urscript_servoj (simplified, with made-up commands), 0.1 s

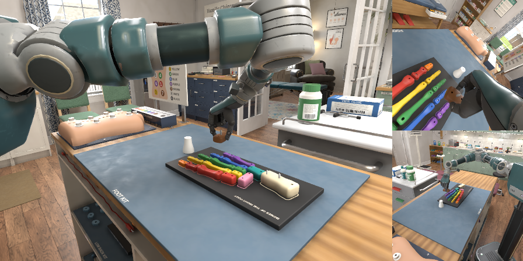R joints 24 96 -41 90 134 -58 -76, 419 -458 105, 1 1 -100, 58 82 1, 18, tips 15 24 124, 15 69 125, 7 45 63, -10 43 56, -22 42 51. Torso joints 723. Base. Camera -339 -373 362, 95 0 -30, -1 -100 -4
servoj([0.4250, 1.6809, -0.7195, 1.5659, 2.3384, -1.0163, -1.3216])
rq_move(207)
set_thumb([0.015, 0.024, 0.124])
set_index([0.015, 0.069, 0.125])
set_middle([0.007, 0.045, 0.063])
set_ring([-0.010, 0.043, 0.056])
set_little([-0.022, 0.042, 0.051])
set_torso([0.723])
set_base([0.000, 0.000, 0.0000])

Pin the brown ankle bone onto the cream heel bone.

servoj([0.4311, 1.7152, -0.7665, 1.5424, 2.4130, -1.1867, -1.6091])
rq_move(248)
set_thumb([0.016, 0.038, 0.121])
set_index([0.017, 0.057, 0.122])
set_middle([0.007, 0.044, 0.062])
set_little([-0.021, 0.041, 0.052])
